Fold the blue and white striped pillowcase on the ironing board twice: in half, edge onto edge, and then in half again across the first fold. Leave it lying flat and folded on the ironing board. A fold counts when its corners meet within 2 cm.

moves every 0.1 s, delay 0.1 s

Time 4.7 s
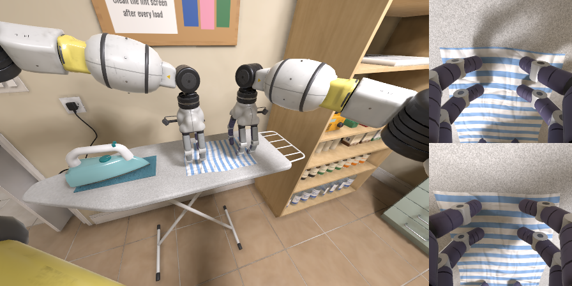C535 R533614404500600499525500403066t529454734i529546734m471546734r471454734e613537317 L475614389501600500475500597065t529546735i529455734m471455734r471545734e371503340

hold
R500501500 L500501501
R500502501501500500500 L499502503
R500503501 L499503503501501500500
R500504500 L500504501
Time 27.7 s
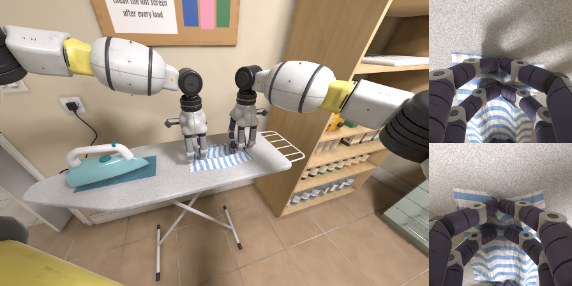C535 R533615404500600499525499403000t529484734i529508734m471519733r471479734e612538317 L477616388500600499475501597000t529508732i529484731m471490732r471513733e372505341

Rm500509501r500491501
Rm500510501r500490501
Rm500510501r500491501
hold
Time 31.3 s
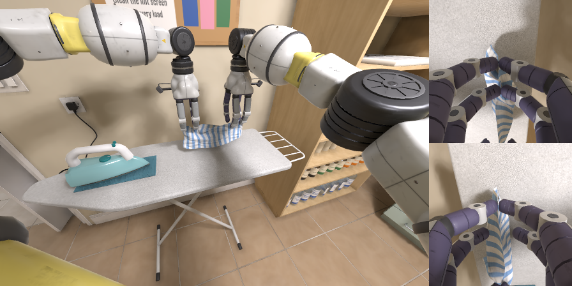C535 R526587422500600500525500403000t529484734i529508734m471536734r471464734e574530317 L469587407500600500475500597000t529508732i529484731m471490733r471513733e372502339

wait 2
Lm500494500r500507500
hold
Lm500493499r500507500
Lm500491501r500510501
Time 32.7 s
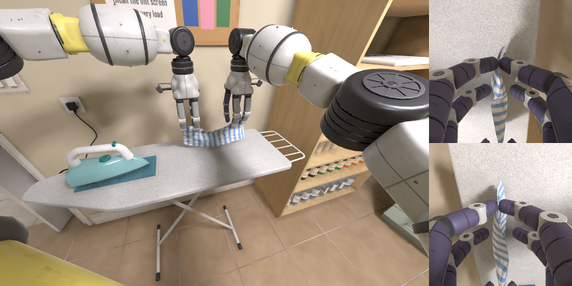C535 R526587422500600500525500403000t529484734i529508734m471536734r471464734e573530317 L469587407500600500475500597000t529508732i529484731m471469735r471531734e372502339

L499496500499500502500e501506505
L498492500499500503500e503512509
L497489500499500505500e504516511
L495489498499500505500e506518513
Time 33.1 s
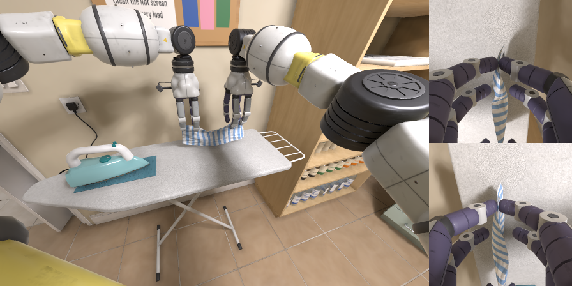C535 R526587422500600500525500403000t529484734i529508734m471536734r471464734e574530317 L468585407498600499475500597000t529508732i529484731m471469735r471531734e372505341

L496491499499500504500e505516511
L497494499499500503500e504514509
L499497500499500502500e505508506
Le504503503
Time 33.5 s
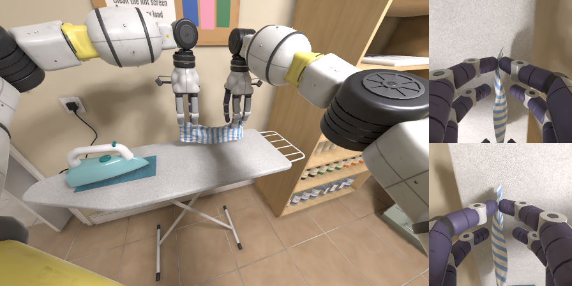C535 R526587422500600500525500403000t529484734i529508734m471536734r471464734e574530317 L466581407493600498475500597000t529508732i529484731m471469735r471531734e373511346

L500501500
hold
hold
hold
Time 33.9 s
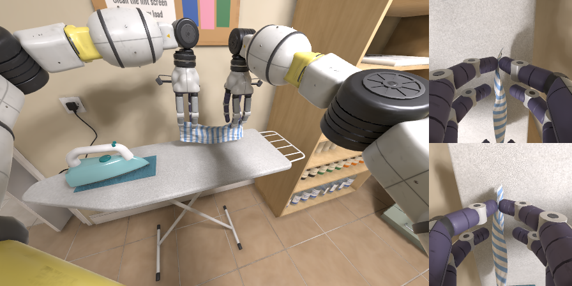C535 R526587422500600500525500403000t529484734i529508734m471536734r471464734e574530317 L466581407492600498475500597000t529508732i529484731m471469735r471531734e374512346

L498496499500500502500e502506504
L496493499499500503500e504513508
L497493499499500503500e504515509
L497496499e503514508
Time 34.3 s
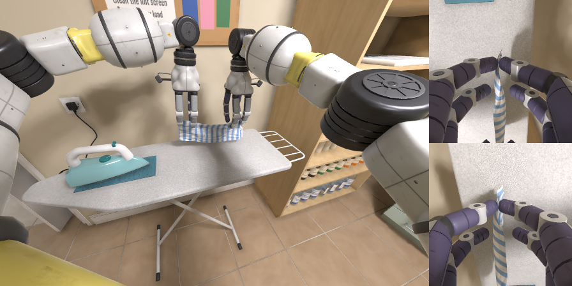C535 R526587422500600500525500403000t529484734i529508734m471536734r471464734e574530317 L465579407490599497475500597000t529508732i529484731m471469735r471531734e375515348

L498498500e502509505
hold
hold
L501500499500500501500
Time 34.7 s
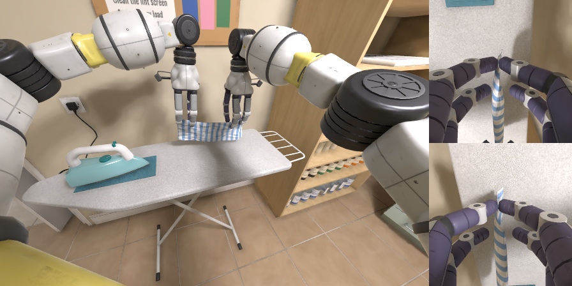C535 R526587422500600500525500403000t529484734i529508734m471536734r471464734e574530317 L464578406489599497475500597000t529508732i529484731m471469735r471531734e375519350

hold
L500500500
hold
hold
hold
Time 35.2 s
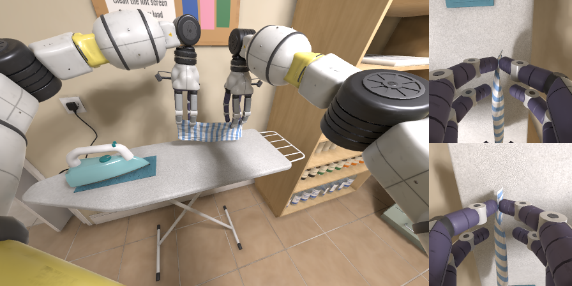C535 R526587422500600500525500403000t529484734i529508734m471536734r471464734e574530317 L464578406488599497475500597000t529508732i529484731m471469735r471531734e375519350

hold
hold
hold
hold
R499505500500500498500 L501497500e501504502
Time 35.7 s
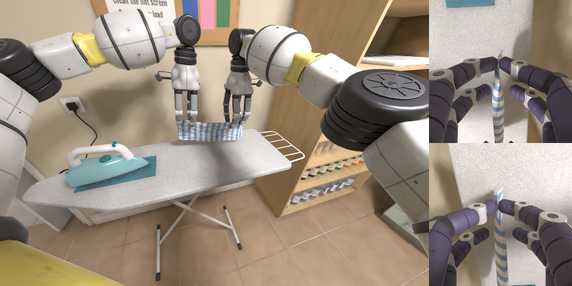C535 R526587422500600500525500403000t529484734i529508734m471536734r471464734e574530317 L464578406488599497475500597000t529508732i529484731m471469735r471531734e375519350

R499509500500500497500 L501495500499500499500e501506503
L500497500e500505502
R500502500501500499500 L500499500
hold
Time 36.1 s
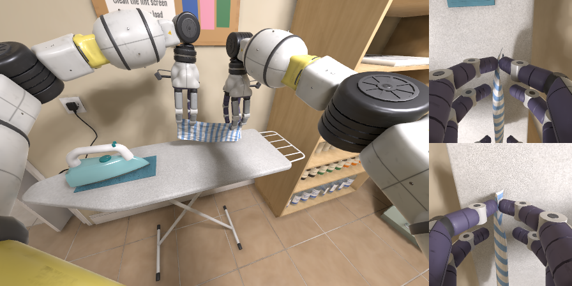C535 R526589422503600500525499403000t529484734i529508734m471536734r471464734e573531318 L465577406489599496475501597000t529508732i529484731m471469735r471531734e376520350

R500499500500500500500
hold
hold
hold
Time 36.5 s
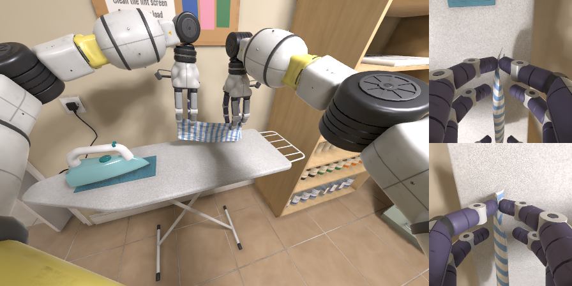C535 R526589422503600500525499403000t529484734i529508734m471536734r471464734e573531318 L465577406489599496475501597000t529508732i529484731m471469735r471531734e376521351

Rm500492500r500507500
Rm500486496r500514496
hold
Rm500487495r500513495
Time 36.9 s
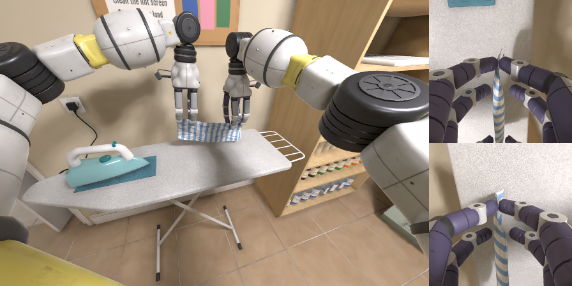C535 R526589422503600500525499403000t529484734i529508734m471526732r471474732e573531318 L465577406489599496475501597000t529508732i529484731m471469735r471531734e376521351

Rm500487495r500513495
Rm500487495r500513495
Rm500487494r500513494
Rm500488494r500512494
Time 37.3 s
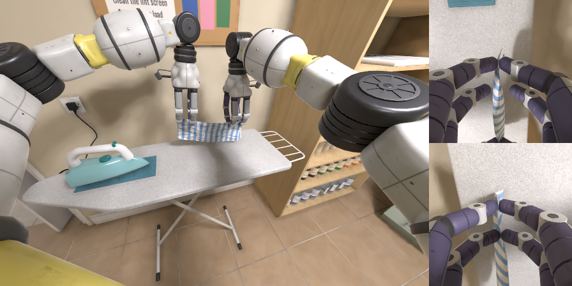C535 R526589422503600500525499403000t529484734i529508734m471513727r471487727e573531318 L465577406489599496475501597000t529508732i529484731m471469735r471531734e376521351

Rm500488494r500512494
hold
Rm500488494r500512494
hold
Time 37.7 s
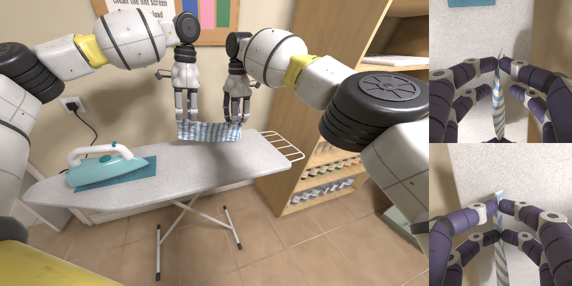C535 R526589422503600500525499403000t529484734i529508734m471513726r471487727e573531318 L465577406489599496475501597000t529508732i529484731m471469735r471531734e376521351

hold
Lm500508500r500492500
Lm500513495r500487495
Lm500513495r500487495
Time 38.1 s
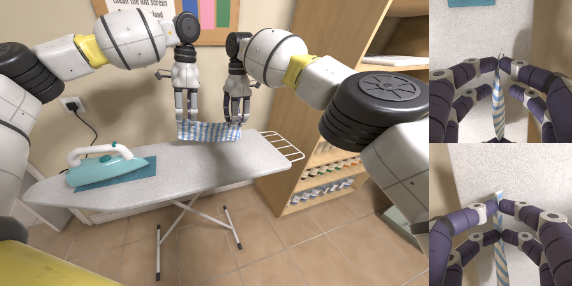C535 R526589422503600500525499403000t529484734i529508734m471513726r471487727e573531318 L465577406489599496475501597000t529508732i529484731m471473735r471527734e376521351

Lm500513495r500487495
Lm500513494r500487494
Lm500513494r500487494
Lm500513494r500487494
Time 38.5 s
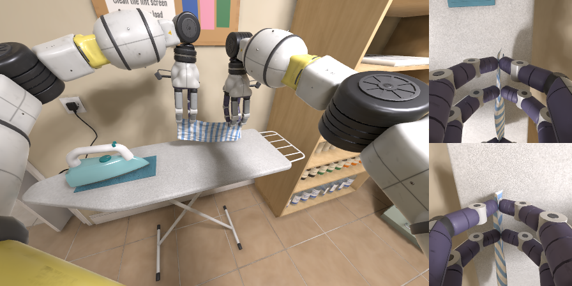C535 R526589422503600500525499403000t529484734i529508734m471513726r471487727e573531318 L465577406489599496475501597000t529508732i529484731m471487728r471513728e376521351

hold
hold
hold
hold
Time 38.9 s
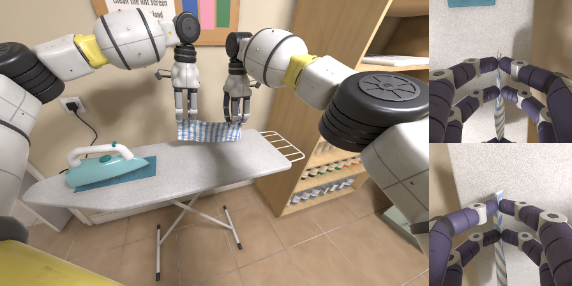C535 R526589422503600500525499403000t529484734i529508734m471513726r471487727e573531318 L465577406489599496475501597000t529508732i529484731m471487728r471513728e376521351

hold
hold
hold
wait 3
R501500499 L499509499501500498500e490498496
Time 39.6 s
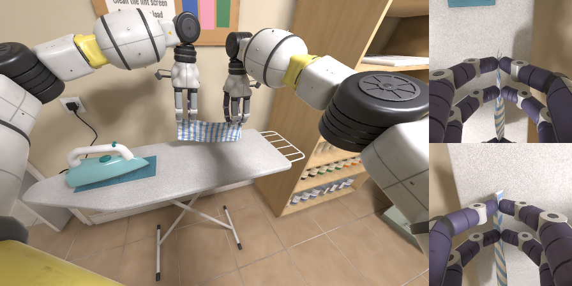C535 R526589422503600500525499403000t529484734i529508734m471513726r471487727e573531318 L465577406489599496475501597000t529508732i529484731m471487728r471513728e376521351

R501499499 L498518498502500495500e479496491
R501498498 L496525498503500492500e471495487
R501499497 L495528497503500491500e467494484
R503502492 L498521492e477490486
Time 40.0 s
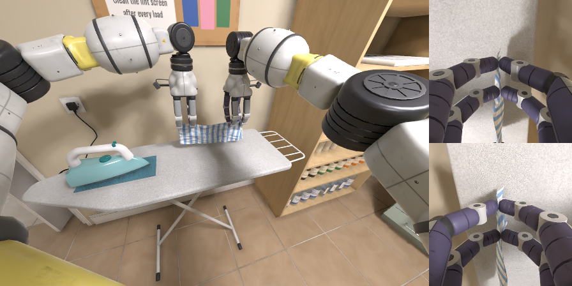C535 R526589421503600500525499403000t529484734i529508734m471513726r471487727e575530318 L464584406494600499475500597000t529508732i529484731m471487728r471513728e369519347

R504506487500500500500 L502513486501500497500e488485488
R505510483502500500500 L505510483503500499500e493481487
R505511481505500501500 L504510481505500500500
R505512480506500502500 L504512480506500501500
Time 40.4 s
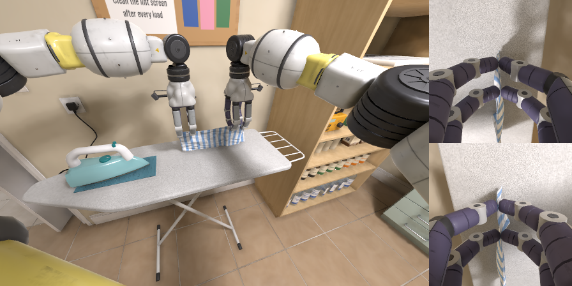C535 R528592416505600504525503403000t529484734i529508734m471513726r471487727e588528317 L465592400499600504475496597000t529508732i529484731m471487728r471513728e363513342

R506515477507500502500 L506515477507500502500
R506519473508500502500 L506518474508500502500e495495495
R507520471509501502500 L506520471509500502500e496496496
R508521470510501502500 L507521470510500502500e500494496
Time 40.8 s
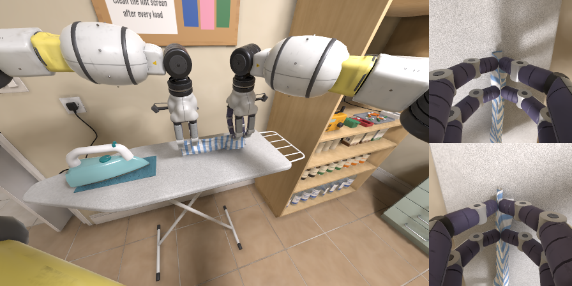C535 R531599406504598518524517404000t529484734i529508734m471513726r471487727e612526313 L468599390496599516475483595000t529508732i529484731m471487728r471513728e360509338

R508523469509500502500 L507522470510500503500e505491497
R507523469509500502500 L507522470509501503500e510491499
R506520474508500501500 L507519474508501502500e512492501
R505517478506500501500 L505516478506500502500e513494502
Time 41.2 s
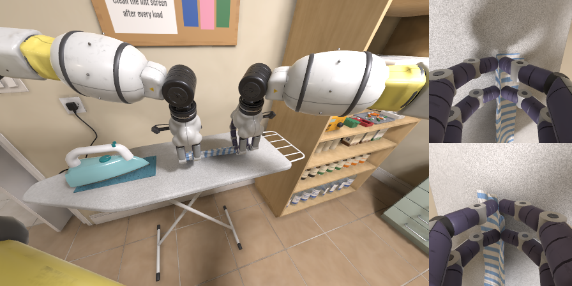C535 R534608394503593536523534409000t529484734i529508734m471513726r471488726e632524306 L471608378492594533477466591000t529508732i529484731m471487728r471513728e362505337

R504513483504500501500 L504513484504500502500e512496503
R504511488502500500500 L503510488503500501500
R501506493500500500500 L501505493
hold
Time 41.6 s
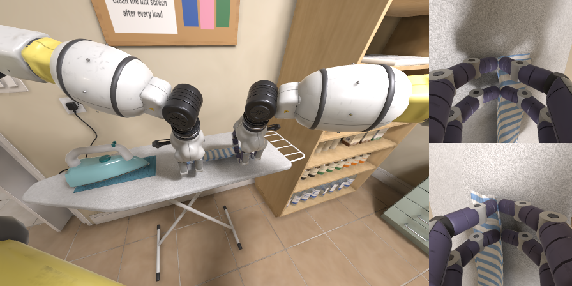C535 R535613388502590543523542412000t529484734i529508734m471513726r471488726e640524303 L472613372490591541477458588000t529508732i529484731m471487728r471513728e368503338

hold
hold
L501500500498500500500t500501499i500499502m500489507r500511507
R500499500499500501500 Lt500532503i500477505m500473508r500527508
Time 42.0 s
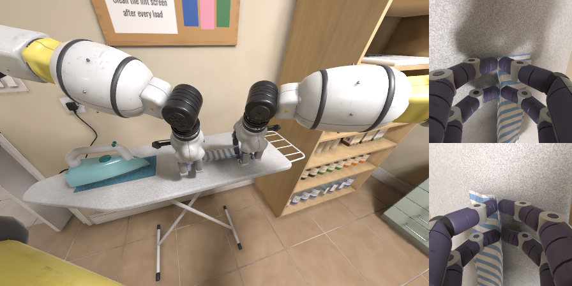C535 R535613387502591542523541411000t529484734i529508734m471513726r471488726e640524303 L472613372490591540477459588000t529508732i529484731m471487728r471513728e368503338

L501499499t500543502i500464504m500459507r500541507
L501497497t500536502i500470503m500475502r500525502
L501494494t500510500i500487500m500486500r500509499
L501493492t500497500i500495500m500494499r500497498
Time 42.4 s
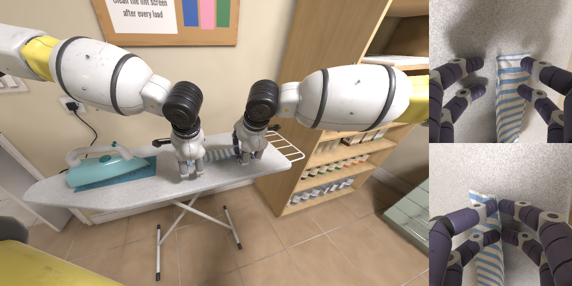C535 R535613387501591541522540411000t529484734i529508734m471513726r471488726e640525303 L473612371490592539477460589069t529550734i529455735m471456735r471547736e368502338

L501485489t500495500i500499500m500499499r500497499
R500499500500499499500 L501475486t500497500i500502500m500502500e499488491
R498497500502497498500 L496464486i500503500e492487487
R496495502503494496500 L491457489498500500500e484488483
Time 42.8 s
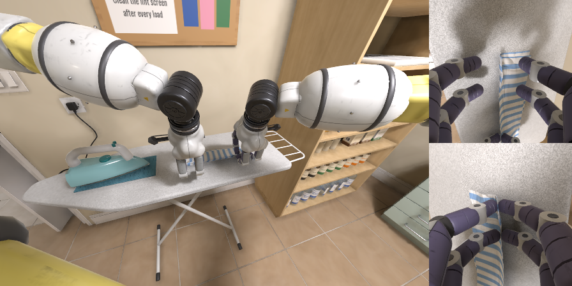C535 R535613387502591542524540411000t529484734i529508734m471513726r471488726e640525303 L473604366490592539477460589065t529544734i529454735m471454735r471544734e367499335

R495492502504491493500 L485453492496500500500e477491481
R494489502505489492500 L481453495494500500500m500501500e474495482
R493488503506487491500 L473457497493500499500e468501481
R493489503505486490500 L465464498493499499500e463507482
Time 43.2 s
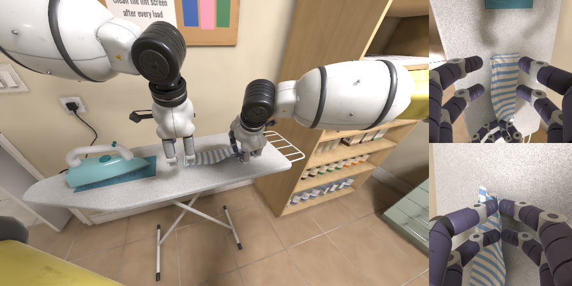C535 R533609389504587548540543419000t529484734i529508734m471513726r471488726e638521302 L466584362492594534478465591063t529544734i529456735m471456735r471544734e358495327

R492488503505486489500 L456473500494499499500e460513481
R492487503506486489500 L451480502494499500500e458518481
R492488503505486490500 L450485502494499500500e460521482
R492489504505486490500 L450486502494499500500e463521481
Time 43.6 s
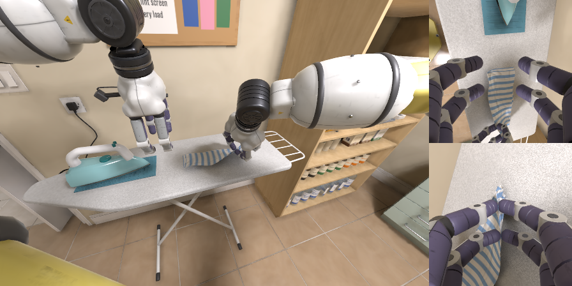C535 R530604390506582557563541434000t529484734i529508734m471513726r471488726e634516302 L448573361495597525476474594063t529544734i529456735m471456735r471544734e339501318

R492489505505485490500 L449486502494499501500e467521482
R491490504505486490500 L452486502494499501500e473519484
R492489505504486491500 L459488503495499501500e478516486
R491490505504485491500 L464490502496499501500e484512489
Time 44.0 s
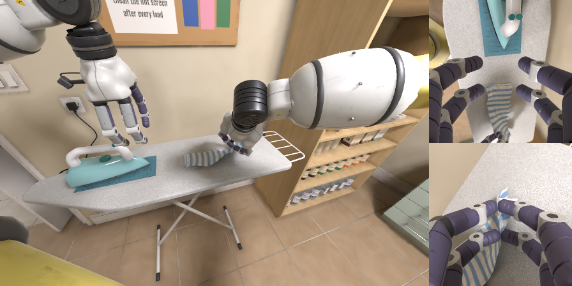C535 R526599393505577564581534453000t529484734i529507734m471513726r471488726e632512301 L427567361497599517476483596063t529544734i529456735m471456735r471544734e323511309

R490490505504485491500 L472492501497499502500e489508492
R489491505504485491500 L480494501498500502500e494505496
R488491506504484492500 L490498501
R488491507504484492500 L497500501
